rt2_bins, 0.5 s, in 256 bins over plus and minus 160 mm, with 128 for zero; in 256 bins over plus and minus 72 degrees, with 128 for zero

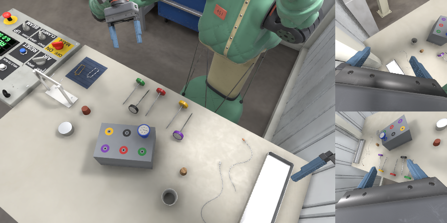R 588 -159 277, 44 62 -65, 57 -75 -34, 84. L 689 534 374, 71 -21 -67, -51 -81 -29, 110. Camera 932 337 834, -37 -31 -88, -67 74 2

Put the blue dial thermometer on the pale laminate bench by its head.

0 160 200 115 113 127 111 60 129 128 127 128 128 128 0
